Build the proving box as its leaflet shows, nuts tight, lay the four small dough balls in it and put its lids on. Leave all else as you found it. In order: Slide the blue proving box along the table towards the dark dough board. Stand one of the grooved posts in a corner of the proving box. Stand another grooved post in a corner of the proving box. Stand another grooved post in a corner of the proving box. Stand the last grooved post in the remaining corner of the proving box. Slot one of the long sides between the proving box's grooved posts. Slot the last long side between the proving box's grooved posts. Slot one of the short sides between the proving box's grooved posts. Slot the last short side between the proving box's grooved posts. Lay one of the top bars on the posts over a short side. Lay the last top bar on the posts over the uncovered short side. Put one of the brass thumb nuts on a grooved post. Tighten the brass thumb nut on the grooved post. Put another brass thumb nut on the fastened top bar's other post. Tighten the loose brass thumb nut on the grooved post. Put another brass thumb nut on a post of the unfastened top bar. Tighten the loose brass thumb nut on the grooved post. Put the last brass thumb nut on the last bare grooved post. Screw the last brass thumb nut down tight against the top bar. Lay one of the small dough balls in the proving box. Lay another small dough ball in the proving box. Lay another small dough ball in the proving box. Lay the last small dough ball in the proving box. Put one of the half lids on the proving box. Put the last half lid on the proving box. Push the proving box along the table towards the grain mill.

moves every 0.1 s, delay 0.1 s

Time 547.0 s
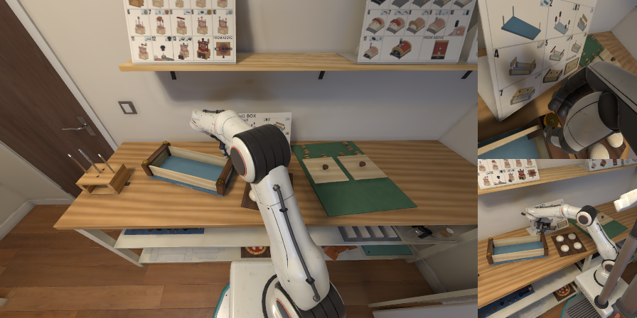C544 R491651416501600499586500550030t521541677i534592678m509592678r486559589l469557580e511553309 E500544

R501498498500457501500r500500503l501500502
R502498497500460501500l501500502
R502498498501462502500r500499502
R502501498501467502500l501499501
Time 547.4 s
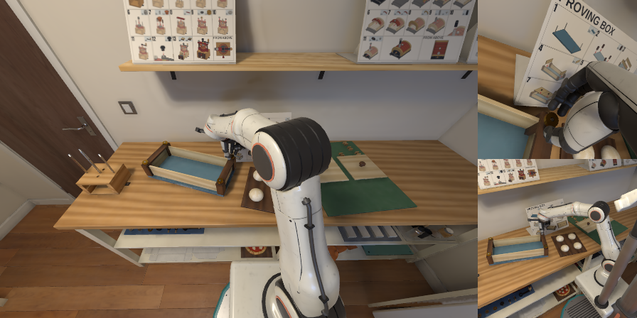C544 R491651416502600498539501592030t521541677i534592678m509592678r486558592l469556583e520544298 E500544

R502503499501473502500t500503500i500498500m500498500
R502503500501482501500t500506500i500495500m500496500
R502501501501491501500m500501500
Rt500505500i500495500m500502500
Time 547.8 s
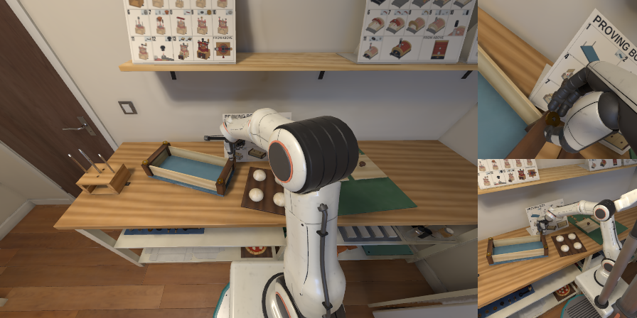C544 R491652416501600499500501600025t521544677i534590678m509590678r486557594l470555585e525542295 E500544

R502500499500499501500t500500499i500495500
Rt500503499i500499500
Rt501509498i499497499m500497499r500500499l500500499
Rt501516496i498494498m500494498r500500496l501500496
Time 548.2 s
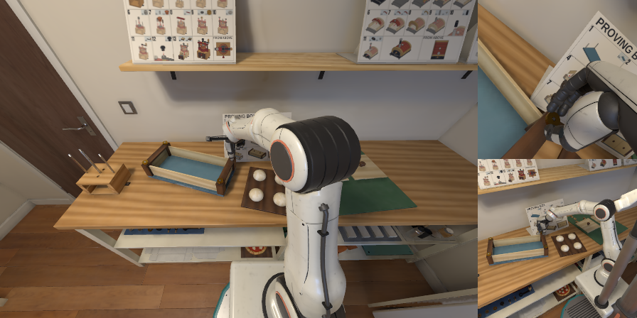C544 R491653416500600499496501600024t521544677i534586679m509592678r486557594l470555585e526541295 E500544

R501499499t501519494i498492497m500492497
R501499500501501500500i498491497r500500496l501501496
R501499500500509500500r500500496l501501496
R501499500500518500500r500501496
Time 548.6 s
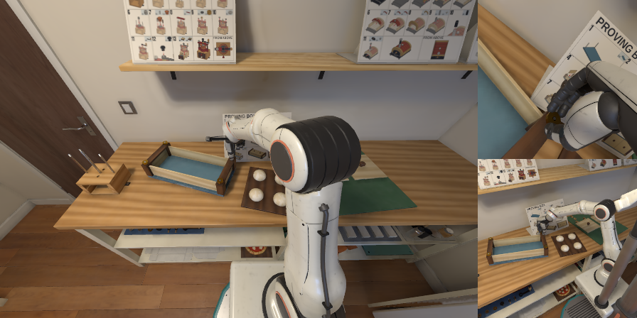C544 R491653416500600500497500600020t521547676i534586678m509589677r486557589l470556580e526541295 E500544

R501499500500527500500t502517495r500501496l500501497
R501499500501535500500r500501496l500501497
R501499501501540499500
R502499501500543498500r500501496l500501497
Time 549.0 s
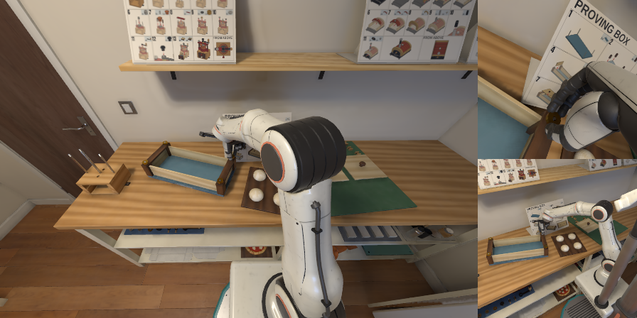C544 R491653416499600499535501594020t521547676i533586678m509589677r486558584l470557576e522543297 E500544

R502499501500544498500
R502499501500544499500
R502499501499544499500r499502498l500501499
R502499500499543499500
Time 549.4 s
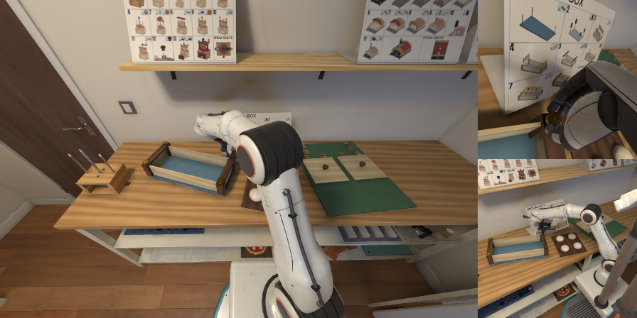C544 R491653416499600501585500553020t520546676i533585678m509589677r486559581l469558573e512552307 E500544

R503498500499542499500
R503498500499539499500
R503499500499534500500
R503499499500531500500r500501500
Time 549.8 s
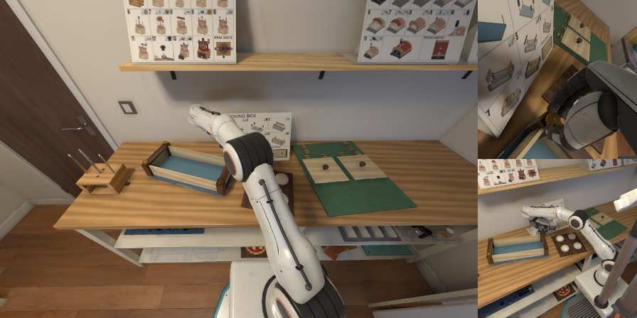C544 R491653416500600500600500501020t520546676i533585678m509589677r486560580l469559572e505569322 E500544

R503499499500523500500t502508498i500496499m500497499
R502499499499514500500t501500500i500501500m500501500r500499500
R502498499499507501500t500499500r500499500
R502497499t501499500i500502500m500502500
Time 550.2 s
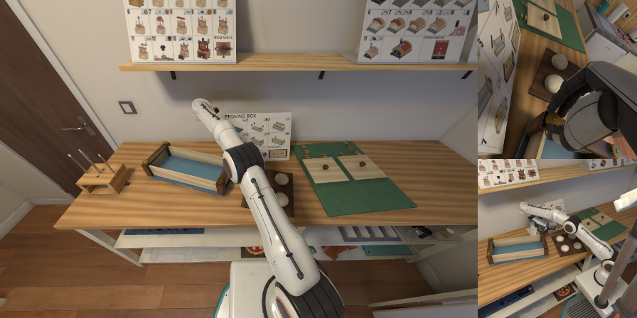C544 R491653416501600500592500460021t519545677i534585678m509589677r486560580l469559572e503583331 E500544

R502496498499493500500t500498500i500502500m500502500
R500495497499481500500t500498500i500503500m500503500
R499494497500473500500t500498500m500501500
R500495497501468500500i500502500m500498500l500500501
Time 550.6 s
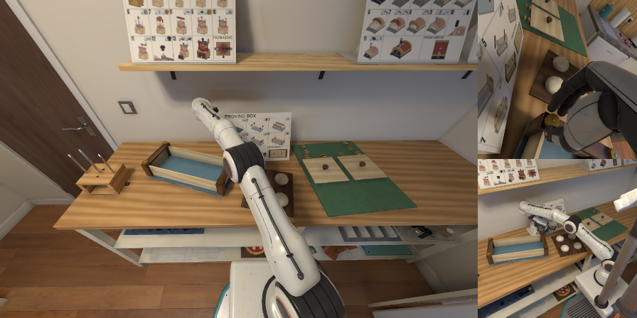C544 R492652416500600499595499470027t520543677i534588678m509592677r486560580l469559572e503579328 E500544

R501497498501465500500t501499500i500503500m500498501r500497504l500499502
R500498498501463501500m500500501r500498509l501497507
R500498498501459501500r500499507l501498505
R501497498501457500500r500500504l501498507
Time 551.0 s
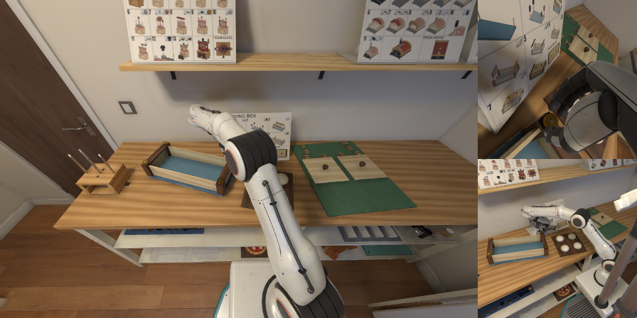C544 R491651416500600499598500521029t520541677i533592678m509591678r486557584l469557575e507561316 E500544

R501497497501457500500r500500503l501499506
R501498497501456501500r500500503
R501498498501457501500r500500503
R502498498501460501500r500500503
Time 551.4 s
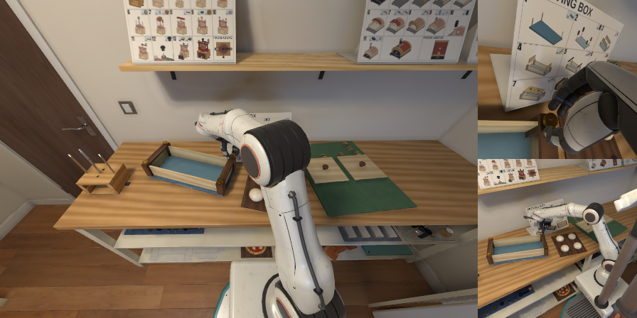C544 R491651416501600499565500576030t521541677i533592678m509592678r486557590l470555583e516547302 E500544

R501499498500462501500r500500503
R502501498500466502500
R502503499501473502500t501503500i500498500m500498500
R502503500502482502500t501505500i500495500m500495500
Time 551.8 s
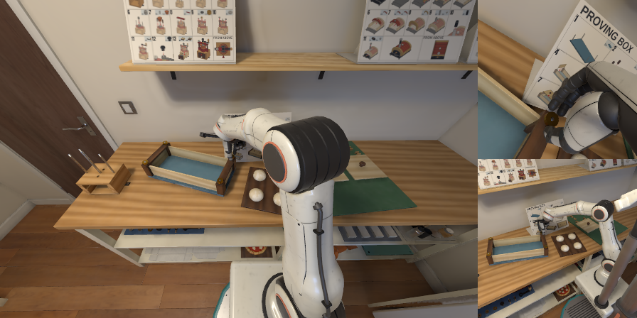C544 R491652416501600498514502599030t521541677i533592678m509592678r486557594l470555584e524542295 E500544

R502501500501491501500t501505500m500495500
R502499499501497501500t500500499i500495500m500495500
R501499499t500499500i500501500m500498500
R501499499500500501500t500507498i499497499m500498499r500500499
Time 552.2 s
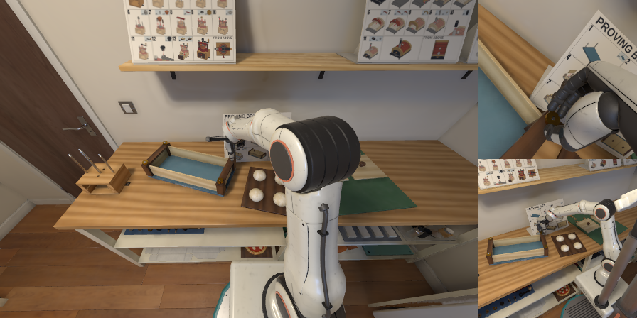C544 R492653416501600500497500600023t522544677i534589678m509587678r486557594l470555584e526541295 E500544

Rt501515497i499494498m499495498r500500496l501501497
Ri499493498m499495497l501501496
Rr500500496
R501499499500501500500m500495498r500500496l501501496
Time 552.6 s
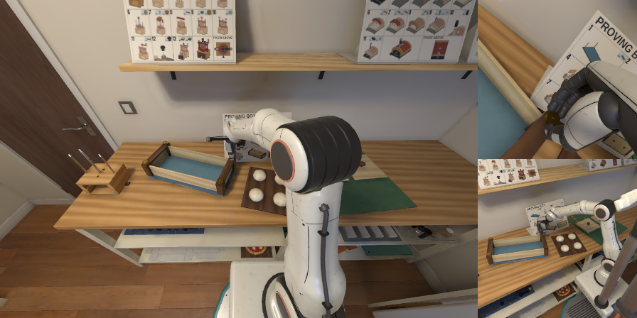C544 R492653416500600500497500600020t521546677i534588678m509586678r486557591l470556582e526541295 E500544

R501499499500509500500r500500496
R500499499500519500500r500501496l500501497
R500499499500527500500i499493498r500501496l500501497
R501499500500534499500t502514496i499492498m500494498r499501496l500501497
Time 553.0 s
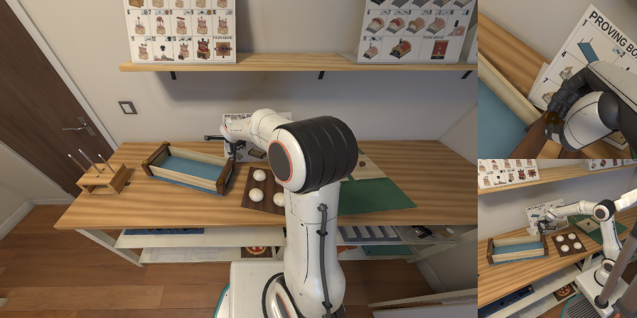C544 R491653416500600499511501599020t521546677i534588678m509586678r486558586l470557577e524542295 E500544

R501499500501540499500t503516495i499491497m500493497r499501496l500501497
R500499500501543499500t502517495l500501497
R500498500500544499500r500502498
R500498501499545499500t503518495r500502498
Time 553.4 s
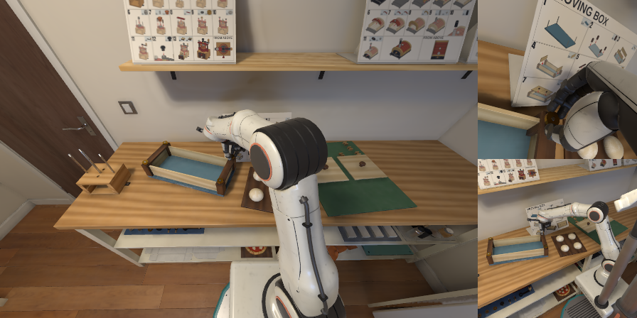C544 R492653416499600500562501579020t521546677i534587678m509586677r486559581l469559573e517546301 E500544

R501498501499545499500
R501498500499543499500
R502498500499541499500
R502499500499540499500
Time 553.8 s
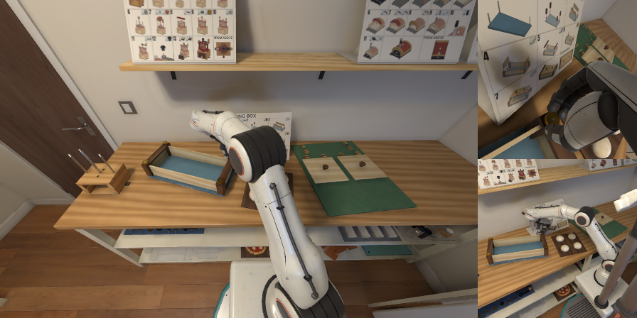C544 R491653416499600500597501524020t520546677i534587678m509586677r486560580l469559572e508559314 E500544

R501499500499535499500
R502499500499531500500t504516495i498493498m500495498r500501500
R502499500500523500500t502507498i499497499m500497499
R502499500500514500500t500499500i501500500m500500499r500499500
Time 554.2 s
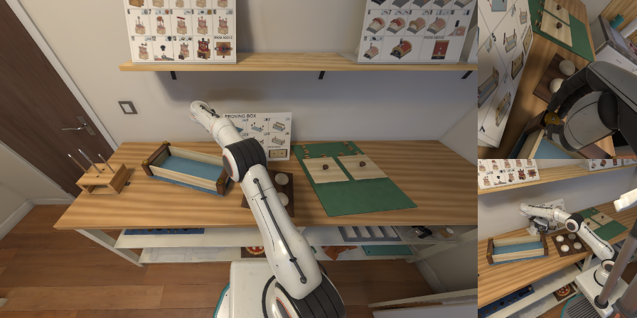C544 R491653416500600500596500471020t520546677i534587678m509586677r486560580l469559572e503577328 E500544

R502498499t500499500i500501500m500501500r500499500
R502496499499501501500t501498500i500502500m500501500
R502494499499492500500t501498500i500503500m500502500
R501495499500480500500t501497500i500503500m500503500
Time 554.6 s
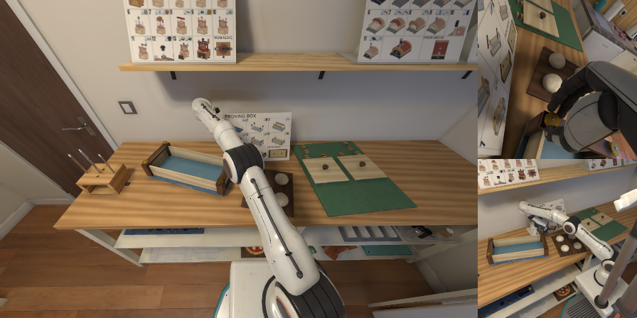C544 R491652416500600500591500459024t520543677i534588678m509587678r486560580l469559572e503583331 E500544

R499495498500472500500t500498500i500501500m500503500
R500496498500467501500m500503500r500499502l500499502
R500498498500465501500t501500500i500501500r500498509l501497508
R500498497501462501500l500499506
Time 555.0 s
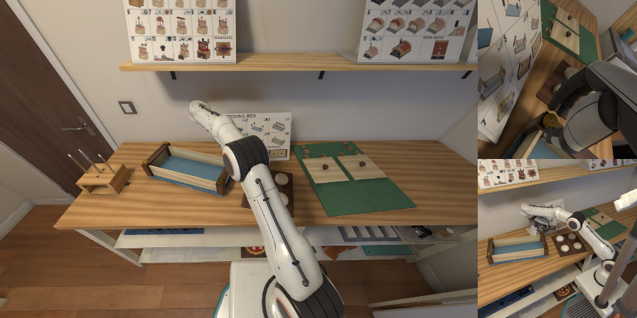C544 R491651416501600499599499488029t520540677i534591678m509590677r486560580l469559572e505569322 E500544

R500498498501459500500r500499505l500499503
R501498498501456500500r500500503l500500502
R501498497501456501500r500500503l500500503
R502498497501456501500l501500502
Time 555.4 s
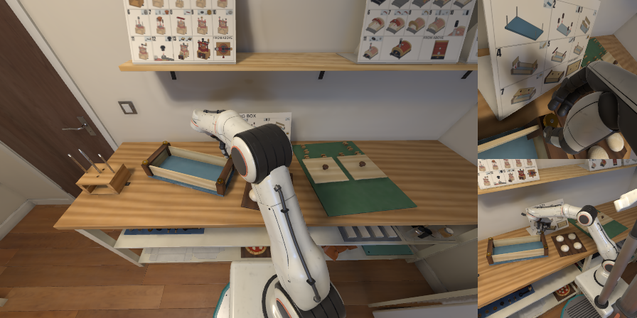C544 R491651416501600499585500553030t521540677i534592678m509592677r486557589l469557579e511553308 E500544

R502498497501457501500r499500503l501500502
R501498497501460501500l501500502
R501499497500463502500r500500502l500500502
R502502498500468502500l500499502
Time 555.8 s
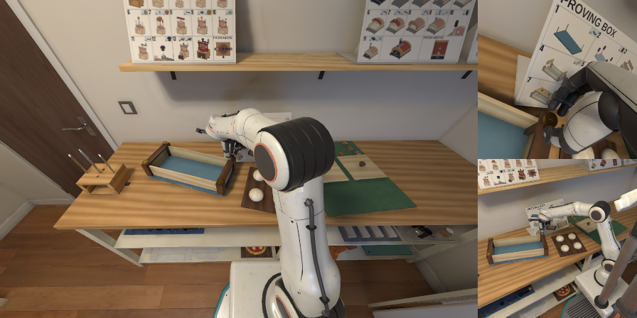C544 R491651416501600499537501593030t521540677i534592678m509592677r486557593l470557582e521543297 E500544

R503504499501474502500t500504500i499497500m500498500
R502503500501484501500t500506500i499496500m500496500l501499501
R502501500501493501500i500496500
Rt500505500i500501500m500496500
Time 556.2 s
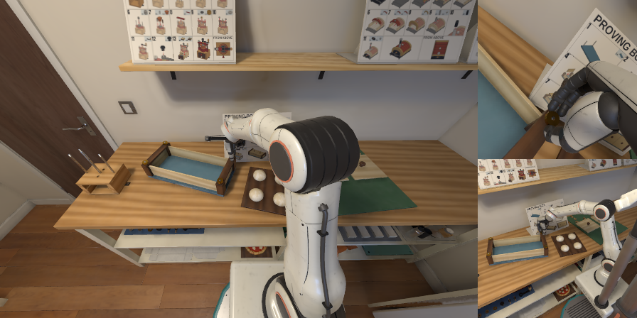C544 R492653416501600499499501600025t521544677i534590678m509590677r486557594l469556584e525542295 E500544

Rt500502499i500501500m500501500
Rt501508498i499496499m500497499r500500498l500500498
Rt501514495i499493498m499494497r500500496l501500496
Rt501515495i499493498m499493497r500500496
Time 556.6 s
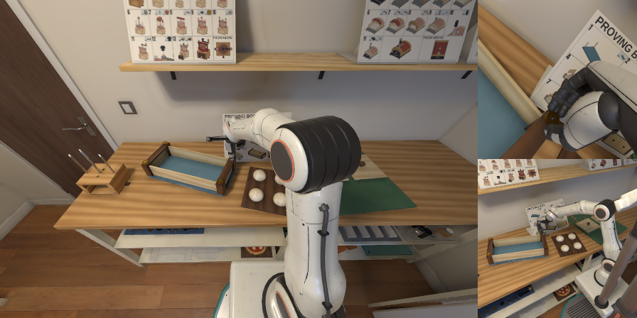C544 R492653416500600499497501600023t522545677i534589678m509589678r486557593l470556584e526541295 E500544

R501499500t501514496r500500496l501501496
R501499500500502500500t501515496i499493498m500494498r500500496l501501496
R500499500500510500500t501516495i499492498m500494498r500500496
R500499499500520500500r499501496l500501497
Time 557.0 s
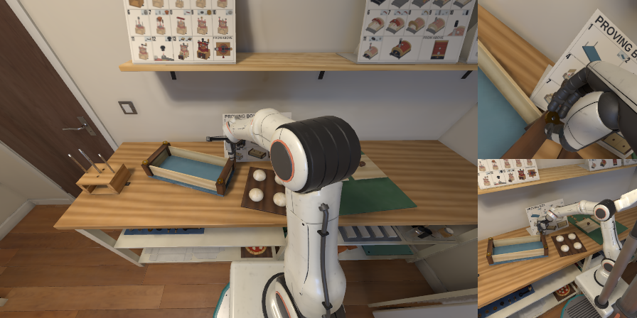C544 R492653416500600499498501600020t522547676i534588678m508587677r486557588l470557579e526542295 E500544

R500499500501529500500r499501496l500501497
R501499500501536500500r500501496l500501497
R501498501501540499500
R501498501500543498500r500501497l500501498
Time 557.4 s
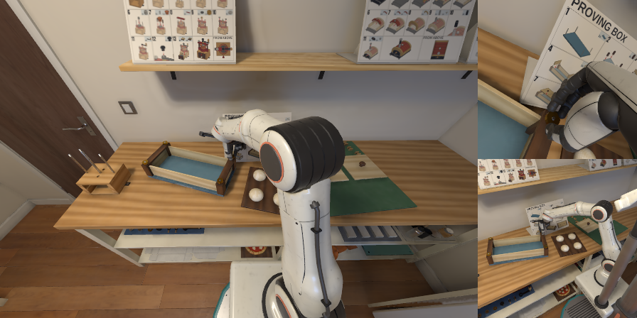C544 R491653416499600500538501593019t520547676i534587678m508587677r486558583l470558575e521543297 E500544

R501499501500545499500
R501499501500545499500t503517495r499502498l500501499
R502498501499544499500
R502498501499543499500
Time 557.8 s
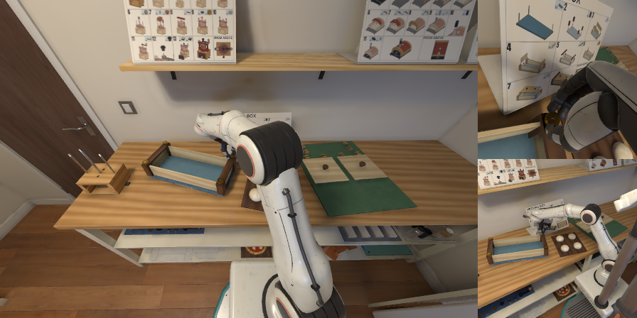C544 R491653416499600501586501551019t519546676i534586677m508586677r486559580l469559573e512552308 E500544

R502498500499541499500
R502499500500539499500
R503499500500535500500
R503498500499531500500t504514497i499495499m500496499r500501499
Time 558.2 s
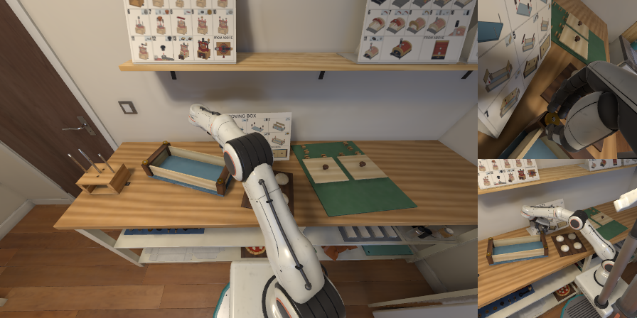C544 R491653416500600500600500492019t519546676i534586677m508586677r486560580l469559572e505569322 E500544

R503499500499522500500t502505499i500498500m500499500
R502499499500512500500t500499500i500501500m500501500r500499500
R502498499500505500500i500501500r500499500
R502497499499500500500t500499500i500502500m500502500
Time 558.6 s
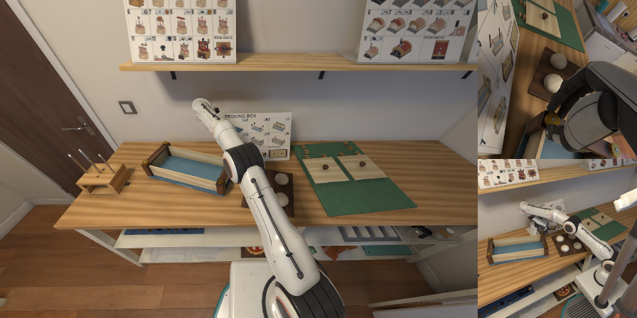C544 R491653416500600500591500460021t519545676i534587678m508587677r486560579l469559572e503583331 E500544

R502495499499489500500t501498500i500503500m500503500
R501494498500477500500
R499494497501469500500m500501500
R499496497501466500500r500499502l500499502
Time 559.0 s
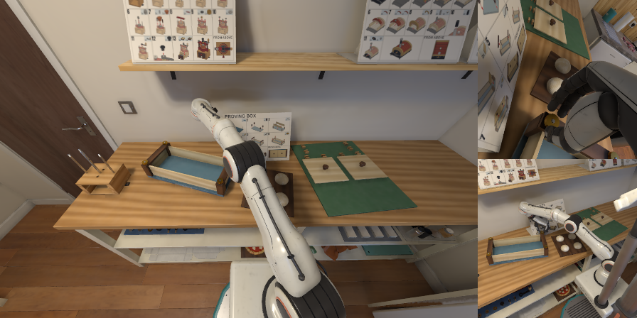C544 R492652416500600499597499474026t519542676i534590678m508590677r486559580l469559572e503577327 E500544

R500498498500464500500t501499500i500501500m500501500r500499506l501496504
R501498498500460501500r500499505l500499506
R501497498501458501500t501499500i500501500m501502501r500499509l501499504
R501497497501458501500t501499500
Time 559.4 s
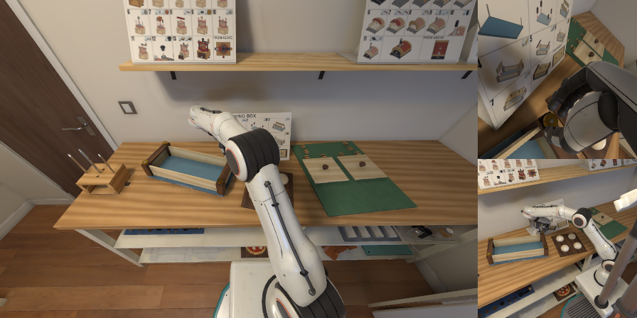C544 R492651416501600498596500529028t520542676i534591678m508591677r486558585l469556577e508559314 E500544

R501498497501457501500r500500506l500500502
R501498498501456501500i500501500r500500503l500500502
R501498498501458501500r500500503l500500502
R502498497501462501500l500500502
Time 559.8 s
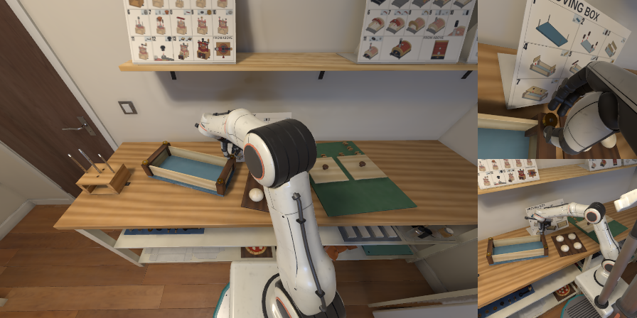C544 R491651416501600498558501581030t521541676i534592678m509592678r486557592l469557580e517546301 E500544

R502500497501464502500l500500502
R502503498501469502500l501500502
R502504499501478502500t500504500i500496500m500495500l501499503
R502502500501487502500
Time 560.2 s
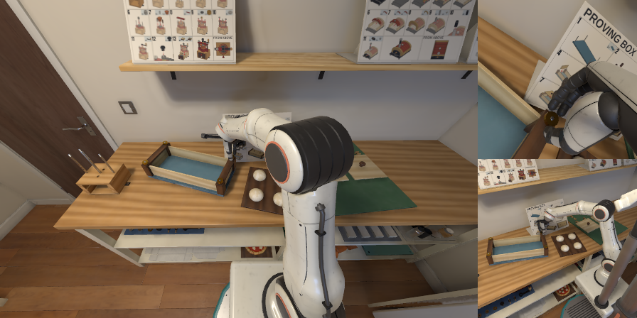C544 R491652415501600499509501600030t521541676i534592678m509592678r486557594l469557582e524542295 E500544

R502500500501494501500t500504500i500496500m500495500
Rt500500501i500495500m500501500
Rt500503499i499499500m500498499r500500499
Rt501510498i499497499m499495498r500500496l500500497
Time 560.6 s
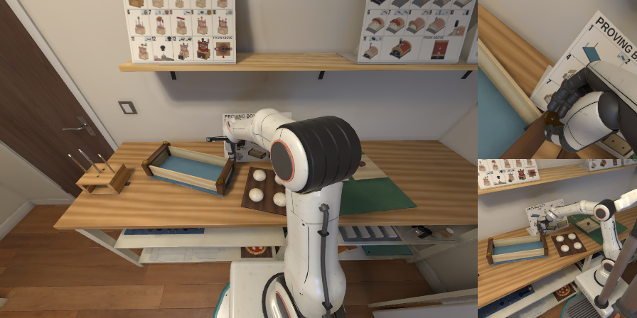C544 R492653416501600500496500600024t521543677i534588678m509588678r486557594l470556585e526541295 E500544

Rt501513496i499495498m499493497l501500496
Rt501511497i499495498r500500496l501501496
Rt501512497i499493498m500493498r500500496l501501496
R501499499500504500500r500500496
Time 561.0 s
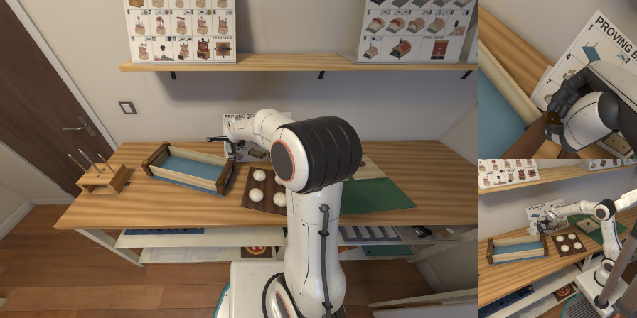C544 R492653416500600500497500600021t521545676i534588678m509586677r486557589l470556580e526541295 E500544

R500499499500514500500t502513496r500501496l501501497
R500499499500523500500t502514496r499501496l500501497
R500499499500531500500t502515496i498492498m500493497r499501496l500501497
R500499499500538500500t502517495m500492497r499501496l500501497
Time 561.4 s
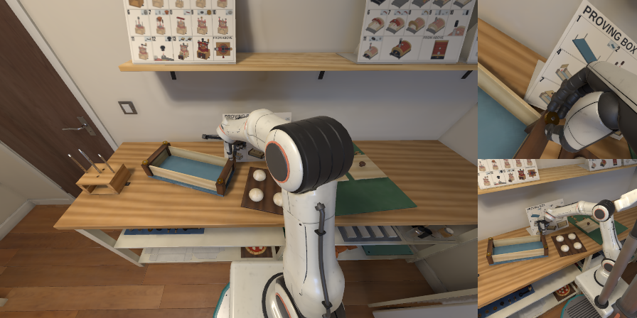C544 R492653416500600499521501598020t521546676i534588678m509586678r486558584l470558576e524542295 E500544

R500499500500542499500r500501497l500501497
R500498500500543498500r500502498
R500498500500544499500r500502498
R500499500500544499500
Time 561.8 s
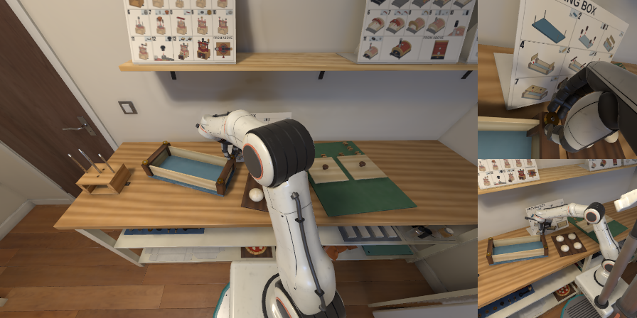C544 R492653416499600500575501567020t521545676i533587678m509585678r486559581l469559573e516548303 E500544

R501498501500543499500
R501499501499543499500
R501498501499541499500
R501499500499537500500
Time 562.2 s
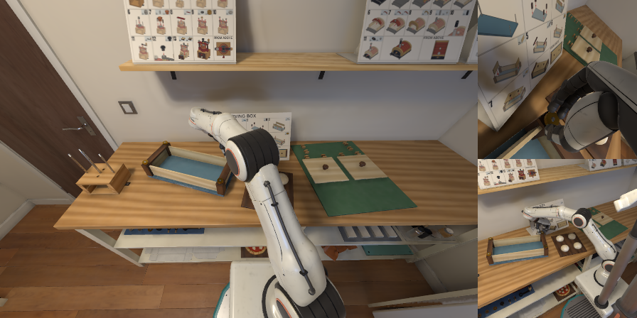C544 R491653416500600500600500508020t520545676i533587678m509585678r486560580l469559573e507561316 E500544

R501499500500533500500
R502499500499527500500t502511497i500495498m499495498r500501499
R502499500499518500500t500503500i500499500m500499500r500500499
R502498500500510501500t500499500i500501500m500501500r500499500
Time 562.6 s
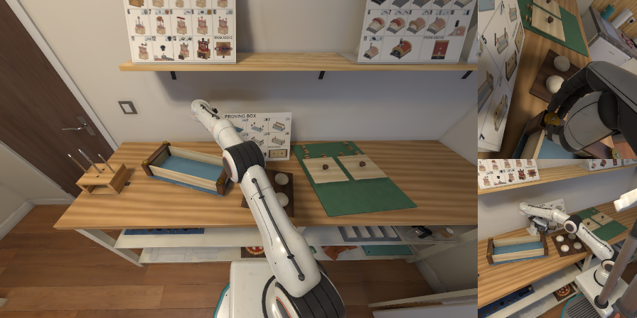C544 R491653416501600500593499464021t520545676i534587678m509586678r486560580l469559573e503579329 E500544

R501497499t501499500i499502500m500501500r500499500
R501496499500497500500t501499499i500503500m500501499
R501494499499485500500t501498499i500503500m500502499r500501500
R501493499500474500500t500497500i500503500m500503500
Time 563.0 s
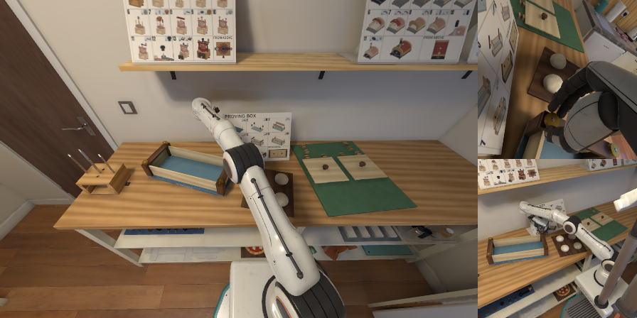C544 R491652416500600500593500463025t520543676i533590678m509588678r486559580l469559573e503582330 E500544

R501495498500468500500t501498500m500504500r500499502l501498503
R500497498500465500500i500501500r500498509l501496504
R500498498501464500500t501500500l501498507
R501498498501460501500r499499505l500499505
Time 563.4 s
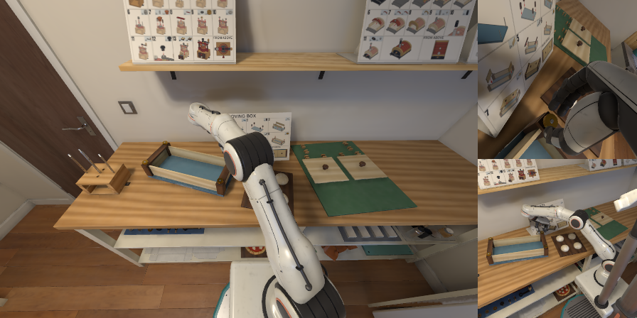C544 R491651416501600499599500510030t521541676i533592678m509592678r487558586l470556576e505566320 E500544

R501498497501457501500r499500503
R501498497501457501500r500500503l500500502
R501498497501456501500r500500503l501500502
R502498498501456501500r500500503l501500502
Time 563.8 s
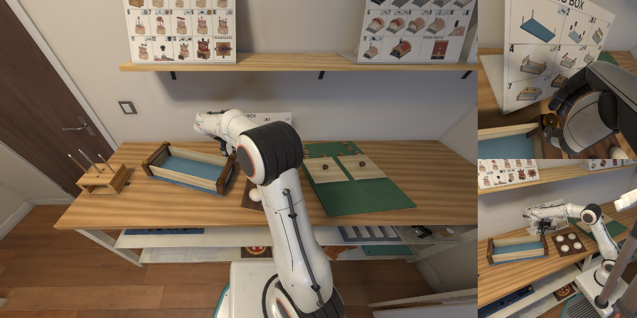C544 R491651416500600499574501568030t521540676i533592678m509592678r486558591l469556581e513551306 E500544

R502498498501459501500r500500503l501500503
R502498498501462501500
R502501498501466501500
R502504498500471501500i500499500m500499500
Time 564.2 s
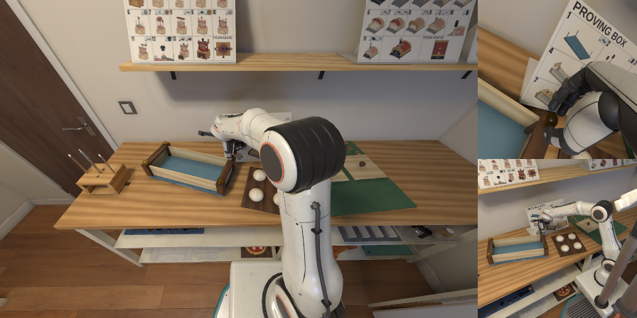C544 R491651416501600499522501597030t521541676i533592678m509592678r486558594l470556584e522543296 E500544

R502504499501480502500t500504500i500495500m500495500
R502502501501490502500
R502501500501496501500i500495500m500495500
Rt500503501i500501500m500501500
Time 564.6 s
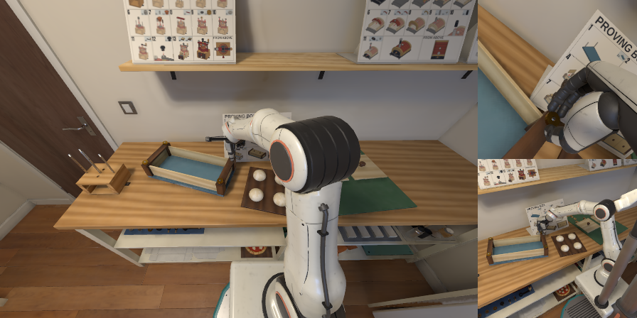C544 R491653416501600500497500600023t521544676i533588678m509588678r486558594l470556584e526542295 E500544

Rt501503499i500498499m500498499r500500499
Rt501509497i499495498m500495498r500500496l500500497
Rt502514495i499491497m500492497l501500496
Rt501515496m499492497r500500496
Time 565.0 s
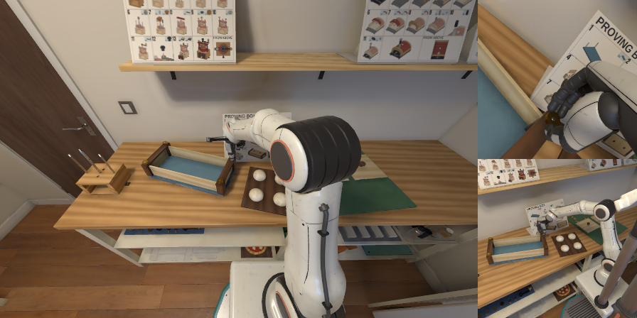C544 R492653416500600500497500600021t521545676i534587678m509587678r486558592l470556582e526541295 E500544

Rt501516496i499491498r500500496l501501496
R501499499499507500500t502525492i498487496m499488495r500500496
R501499499499517500500t503530489i497485495m500487494r500501496l500501497
R501499499500527500500t503530489i497483494m500486494r500501496l500501497
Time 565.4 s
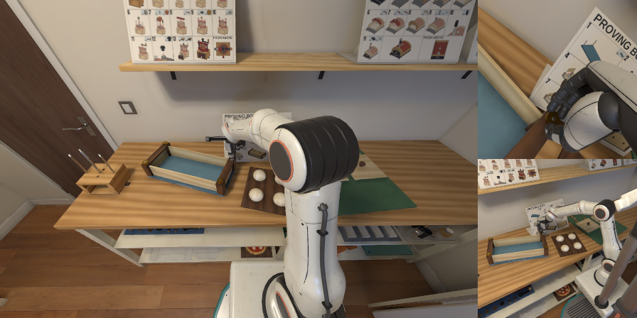C544 R491653416500600499504501600018t521547676i534586678m508585677r486557587l470557578e525542295 E500544

R501499499501534500500t504530489r500501496l500501497
R501498499501528499500r499501496l500501497
R501498499500514499500t505530489r499501497l500501497
hold
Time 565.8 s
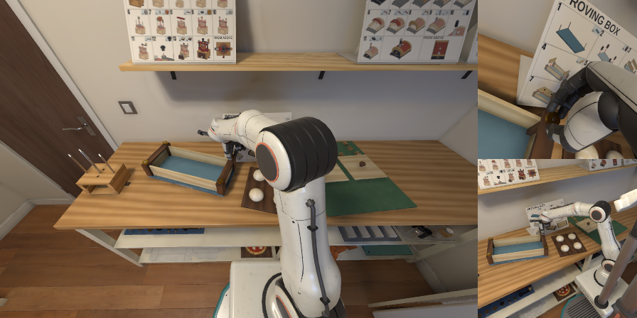C544 R492653416499600500543500590017t519547676i535585677m509586677r486559582l470558574e521544297 E500544

R502498499500500499500m499485494r500502498l500501499
hold
hold
R502499499500516500500
